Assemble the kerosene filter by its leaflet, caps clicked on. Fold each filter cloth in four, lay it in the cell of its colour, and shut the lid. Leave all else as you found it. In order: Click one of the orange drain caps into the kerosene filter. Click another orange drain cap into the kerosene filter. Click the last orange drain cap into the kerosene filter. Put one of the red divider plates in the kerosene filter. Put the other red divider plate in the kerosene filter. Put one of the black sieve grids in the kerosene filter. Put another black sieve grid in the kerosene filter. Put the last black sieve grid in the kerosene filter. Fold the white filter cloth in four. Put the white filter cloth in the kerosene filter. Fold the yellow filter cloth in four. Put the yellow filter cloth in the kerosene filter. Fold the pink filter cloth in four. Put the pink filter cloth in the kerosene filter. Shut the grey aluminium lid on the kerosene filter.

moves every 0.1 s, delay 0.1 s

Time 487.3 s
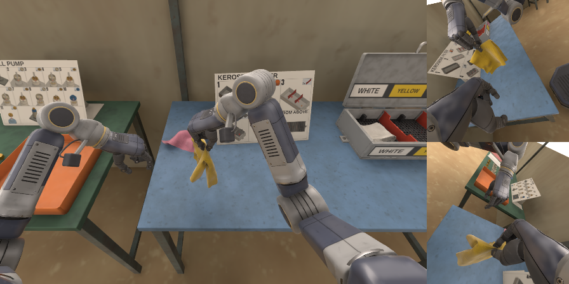C545 R494602342504600509406500535000t514537625i517551625m507545563r490543556l478541551e552610297 L443618335500600500404500472025t515481624i515425626m506457574r490460566l479461560e391606271 E500545

R506490499503507499500 L498492496500497500500
R505493500502505500500 L499495497500498500500
R503496500501503500500 L499497497
R502498499 L500498498
hold
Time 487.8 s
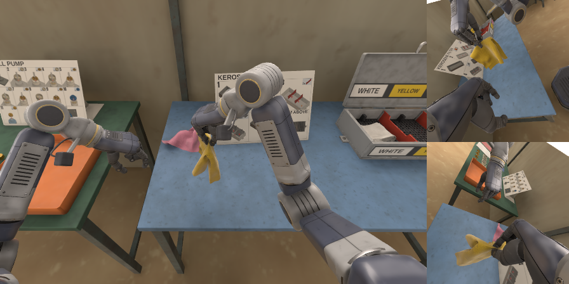C545 R497597343506599513411500545000t514537625i517551625m507545563r490543556l478541551e552608298 L441615334500600500405500468025t515481624i515425626m506457574r490460566l479461560e390605270 E500545

hold
hold
hold
hold
hold
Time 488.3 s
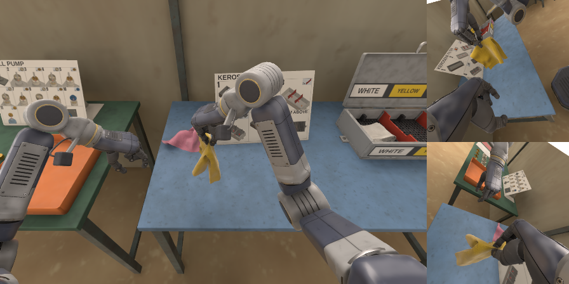C545 R497597343506599513411500545000t514537625i517551625m507545563r490543556l478541551e552608298 L441615334500600500405500468025t515481624i515425626m506457574r490460566l479461560e390605270 E500545

hold
hold
hold
hold
hold
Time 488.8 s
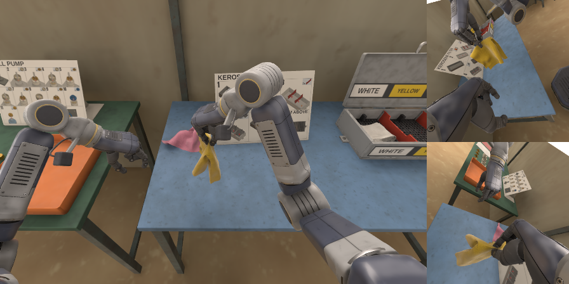C545 R497597343506599513411500545000t514537625i517551625m507545563r490543556l478541551e552608298 L441615334500600500405500468025t515481624i515425626m506457574r490460566l479461560e390605270 E500545

hold
hold
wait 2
B500499500
B501495500
B501489500
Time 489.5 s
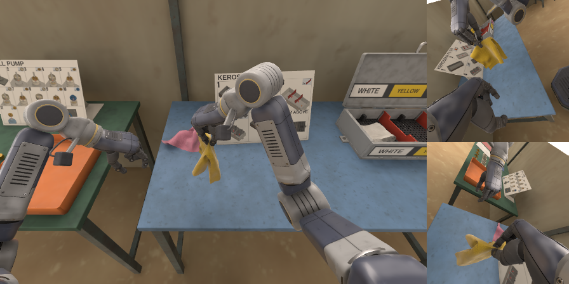C545 R497597343506599513411500545000t514537625i517551625m507545563r490543556l478541551e552608298 L441615334500600500405500468025t515481624i515425626m506457574r490460566l479461560e390605270 E500545

B502483500
B502478500
B503472500
B504466500
B505461500
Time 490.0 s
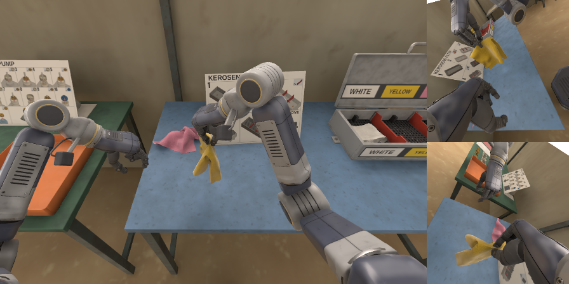C545 R497597343506599513411500545000t514537625i517551625m507545563r490543556l478541551e551608298 L442615334500600500405500468025t515481624i515425626m506457574r490460566l479461560e389605270 E500545

B505457500
B505452500
B506448500
B507444500
B507441500
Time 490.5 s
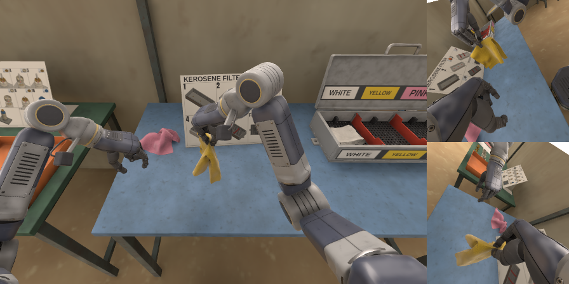C545 R497597343506599513411500545000t514537625i517551625m507545563r490543556l478541551e549608298 L442615334500600500405500468025t515481624i515425626m506457574r490460566l479461560e388605270 E500545

B507437500
B507434500
B508432500
B508430499
B508429499
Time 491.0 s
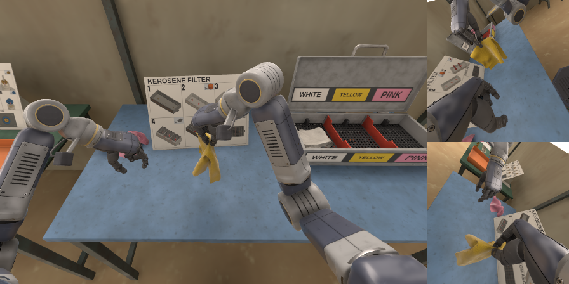C545 R497597343506599513411500545000t514537625i517551625m507545563r490543556l478541551e548608298 L442615334500600500405500468025t515481624i515425626m506457574r490460566l479461560e387605270 E500545

B508428500
B509428500
B509427500
B508428500
B508429500
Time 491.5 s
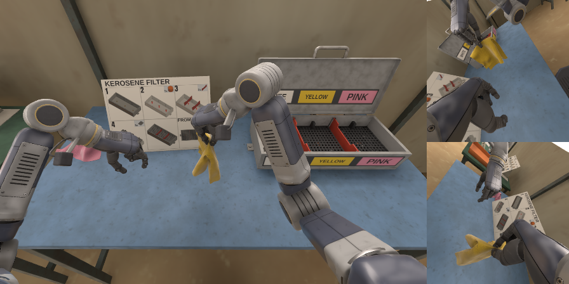C545 R497597343506599513411500545000t514537625i517551625m507545563r490543556l478541551e548608298 L441615334500600500405500468025t515481624i515425626m506457574r490460566l479461560e386605269 E500545

B508431500
B508432500
B507435500
B507438500
B507441500
